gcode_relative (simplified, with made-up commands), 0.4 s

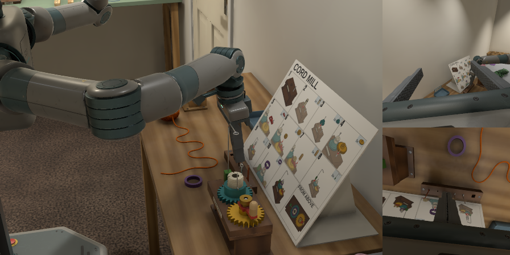R 647 -363 68, 14 0 -99, -1 100 0, 1. L 499 159 469, 68 -73 -7, -72 -68 12, 128. Base. Camera 320 -1430 727, 17 87 -46, 98 -20 -2

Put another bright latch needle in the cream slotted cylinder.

T1 G91 G1 X-0.2 Y0.2 Z14.8 A0.0 B0.0 C0.0 S0.3
